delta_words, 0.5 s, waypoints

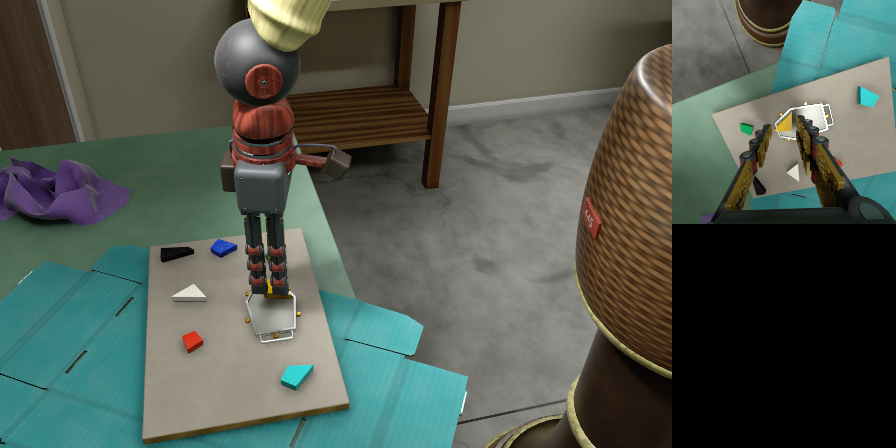R -78 522 591, -1 100 6, -6 6 -100, 39. Camera 584, 0 61 79, 100 0 0

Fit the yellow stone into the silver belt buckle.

R down 10 near 1 tipaway 3 cw 1 tipleft 1
